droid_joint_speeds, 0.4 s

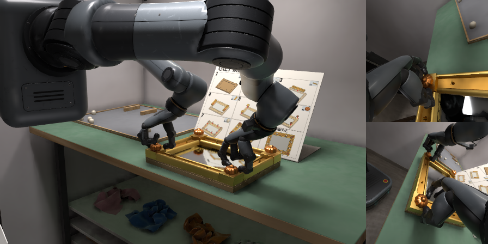R joints 61 82 -77 112 122 -48 -65, 479 -213 45, -1 1 -100, 0 100 1, 10, tips 19 29 107, 26 66 108, 6 45 63, -14 43 56. L joints 82 34 -90 107 110 -99 -134, 387 46 46, -1 0 -100, 74 -68 -1, 23, tips 17 -20 108, 26 -74 109, 6 -44 75, -13 -40 67. Torso joints 631. Base. Camera -112 -860 393, 53 81 -25, 84 -55 1

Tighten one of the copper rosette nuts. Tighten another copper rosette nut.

[0.00, -0.01, 0.00, -0.01, -0.01, 0.00, 0.02, 1.00, 0.000, 0.002, 0.002, 0.002, 0.002, 0.004, 0.000, 0.000, 0.000, 0.000, 0.000, 0.000, 0.00, 0.00, 0.00, 0.00, 0.00, 0.00, 0.00, 0.77, 0.000, 0.000, 0.000, 0.000, 0.000, 0.000, 0.000, 0.000, 0.000, 0.000, 0.000, 0.000, 0.000, 0.000, 0.000, 0.000]
